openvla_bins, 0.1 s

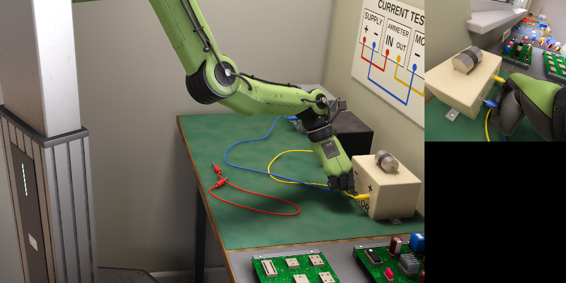R 325 109 1272, 24 72 65, 27 59 -76, 2, tips 17 34 106, 18 57 108, 7 44 70, -10 41 62. Base. Camera 670, 4 -90 -43

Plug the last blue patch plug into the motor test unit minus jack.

130 128 128 128 128 128 0 128 129 128 128 127 128 128 128 128 128 128 128 128 128 128
